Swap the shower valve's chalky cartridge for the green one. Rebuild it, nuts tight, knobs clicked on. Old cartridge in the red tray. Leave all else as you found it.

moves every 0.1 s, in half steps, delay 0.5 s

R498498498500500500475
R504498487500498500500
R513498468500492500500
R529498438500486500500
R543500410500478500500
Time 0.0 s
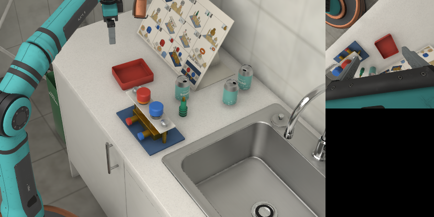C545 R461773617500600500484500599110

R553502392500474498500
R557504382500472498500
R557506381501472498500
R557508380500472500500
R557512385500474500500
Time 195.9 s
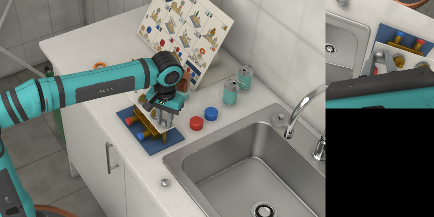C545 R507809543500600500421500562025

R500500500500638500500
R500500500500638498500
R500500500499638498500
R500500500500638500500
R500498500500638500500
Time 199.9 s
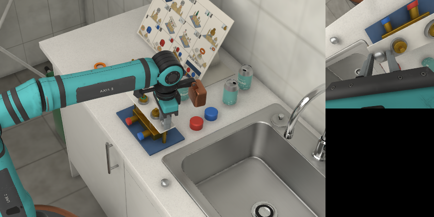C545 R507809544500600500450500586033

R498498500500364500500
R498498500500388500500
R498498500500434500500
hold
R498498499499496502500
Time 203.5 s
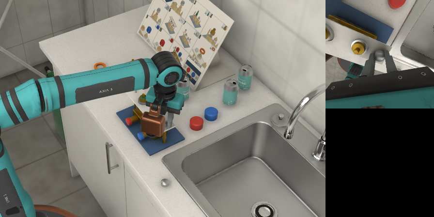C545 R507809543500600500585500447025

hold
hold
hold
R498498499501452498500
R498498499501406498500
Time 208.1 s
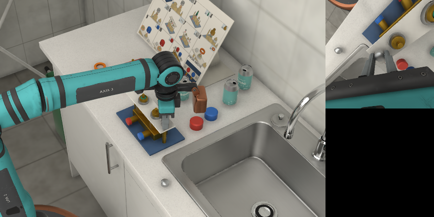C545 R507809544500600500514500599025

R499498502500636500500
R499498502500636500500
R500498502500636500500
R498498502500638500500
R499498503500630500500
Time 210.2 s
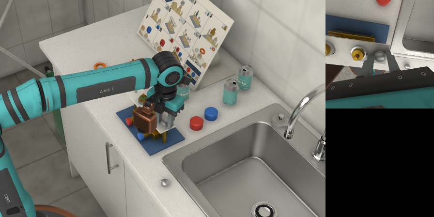C545 R507809544500600500591500459033

R498496499500364500500
R499498499500364500500
R499498498500364500500
R497498499502364499500
R498498498502364500500
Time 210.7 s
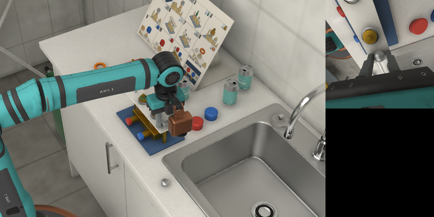C545 R507809544500600500581500559033

R498498500500364500500
R498498500500364500500
R498498499500364500500
R498498499503362500500
R499498499501362499500
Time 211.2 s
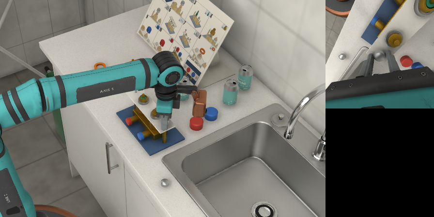C545 R507809544500600500490500599033

R499498498500364500500
R497498499500364500500
R498498498500364500500
R498498500500364500500
R498498499500364500500
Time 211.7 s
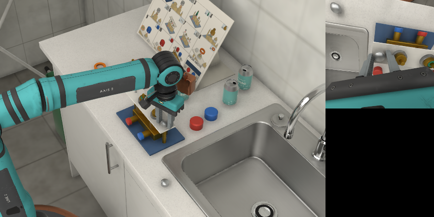C545 R507809544500600500409500541033

R498498499499364502500
R499498499499364501500
R499496498500364500500
R498498501500372500500
R498498500500410500500
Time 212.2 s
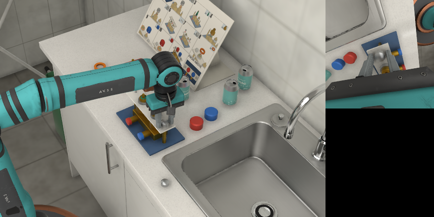C545 R507809544501600500419501441033

R498498500498454500500
hold
R498498498500500500467
hold
hold
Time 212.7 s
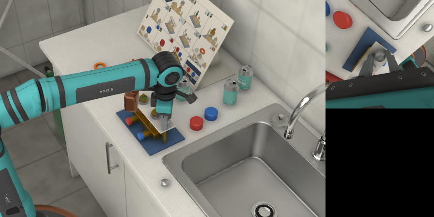C545 R507809544500600500508500400033

R498498500
R498498500500508500500
R498498500500546500500
R498498500500592500500
R498498500500624500500
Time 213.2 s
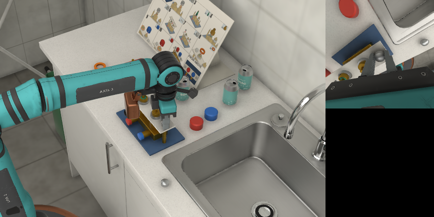C545 R507809544500600500519500402024

R498498500500634500500
R498498500500636500500
R498498501500636500500
R498498501500636500500
R499498502500636500500
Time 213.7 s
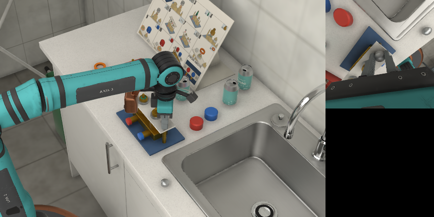C545 R507809544500600500475500403024

R499498502500638500500
R499498502500638500500
R500498502500636500500
R498498502500636500500
R499498503500636500500
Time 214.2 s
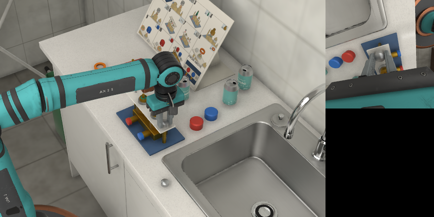C545 R507809543500600500404500473024

R499498503500636500500
R500498503500636500500
R500498500500636500500
R500498500501636498500
R500498500498636498500
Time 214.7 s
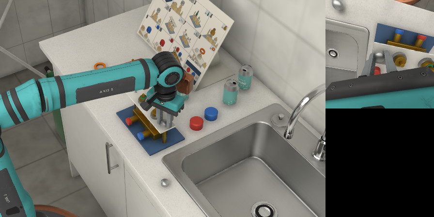C545 R507809543500600500428500570024

R500498500500638498500
R500498500500638500500
R500498500500636500500
R500498500500636500500
R500498500500636500500
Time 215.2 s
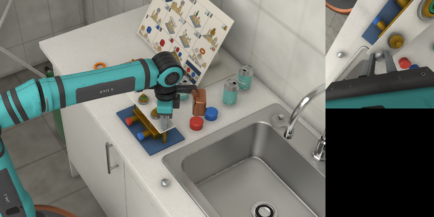C545 R507809544500600500524500597024

R500498500500638500500
R500498500500638500500
R500498500500632502500
R500498498500594500500
hold
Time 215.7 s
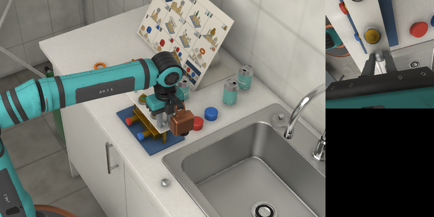C545 R507809544500600500596500528024

hold
hold
hold
R497498499500548500500
R497498499500586500500
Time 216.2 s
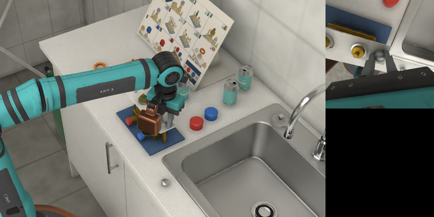C545 R507809544500600500586500449025

R497498499500584500500
R497498500500546500500
hold
hold
hold
R498498499500502500510
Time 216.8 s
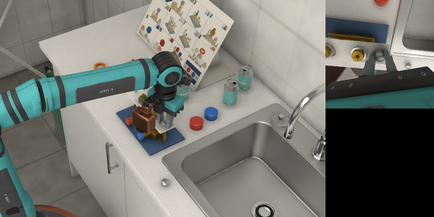C545 R507809544500600500567500426025

hold
hold
hold
R497488500
R497468500
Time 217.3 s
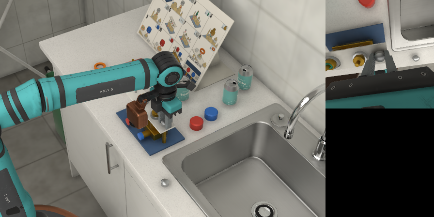C545 R507809544500600500558500418031

R498454479500500500503
R499452443500502500500
R500472402500504500500
R499498375
R497526362500504500500
R498548361500504500500
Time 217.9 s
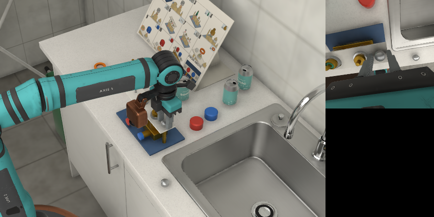C545 R507806544500600500557500418035

R499568372
R499582389498504499500
R499586418
R498578448497504501500
R496556476
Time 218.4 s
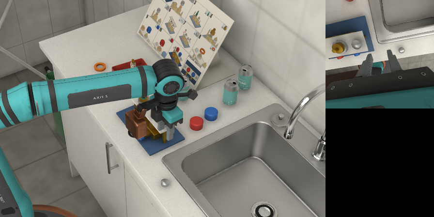C545 R507805521500600501555501417038

R498530492
hold
hold
hold
R498510499
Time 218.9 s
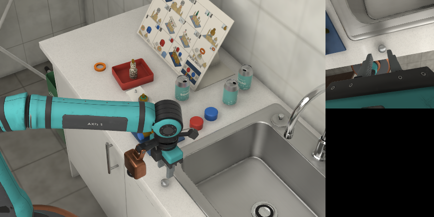C545 R507822502500600501553501415038

R498522499
R498534499
R498536499
R498530499
R498520499
R499510502
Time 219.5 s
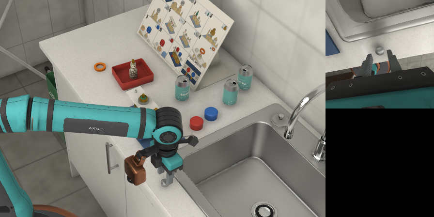C545 R507825501499600500553500415038

hold
hold
R498498499499500497475
hold
hold
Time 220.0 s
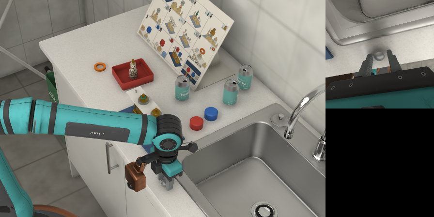C545 R508832501499600500553500415038

hold
hold
hold
R497484501
R497468501500494500500
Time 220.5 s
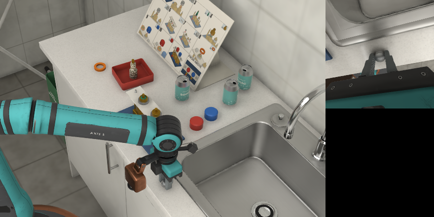C545 R508832501500600500553500415025

R496448507500456500500
R494438513500414500500
R492434524500382500500
R487436533500372500500
R484442545500370500500
R482448549500370500500
R482452555500370500500
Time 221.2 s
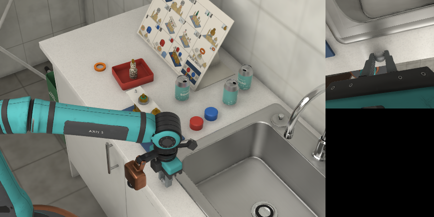C545 R507827502500600500564500423025

R482456556500370500500
R480460559500370500500
R479462560502372501500
R478466560502372501500
R479466562503372500500
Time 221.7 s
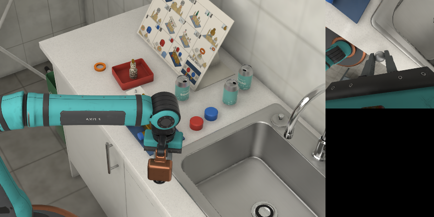C545 R505814510500600500599500510025

R479470564502370499500
R478472565502370499500
R479474565500370500500
R478476565500372502500
R479478567502372502500
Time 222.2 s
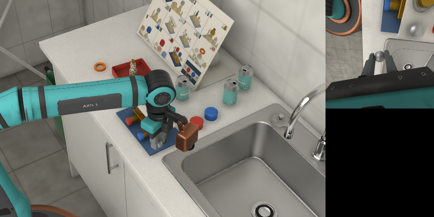C545 R501806523500600499546501589025

R479480567502372501500
R478480568502370501500
R478482567501370501500
R478484568501370502500
R478488568501372502500
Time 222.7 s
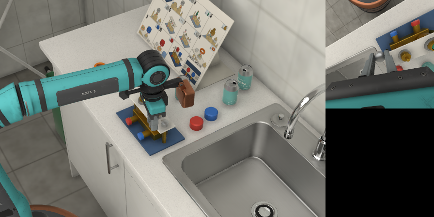C545 R496800537500600499450501587025

R478490568502372500500
R477492569502372500500
R479494569501370502500
R477496569499370502500
R479500569499370502500
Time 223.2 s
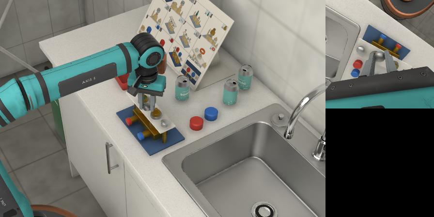C545 R492797552500600499400500505025

R478506568500372500500
R478514566500372500500
R478522560500372500500
R483532549500378500500
R488538533500394502500
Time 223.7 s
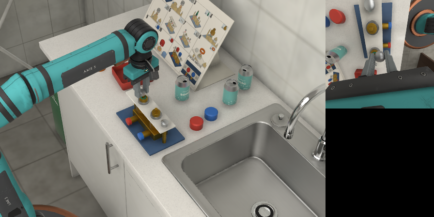C545 R487796568500600500441500419025

R494530517501430502500
hold
R498500499501492498500
hold
hold
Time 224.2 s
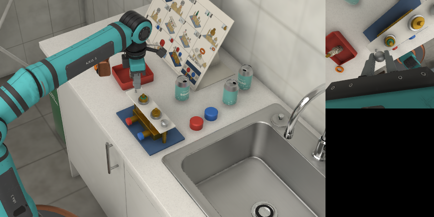C545 R483800581501600500533500406025

R499506497500500500500
R499514497
R499522497
R497524498
R497520498
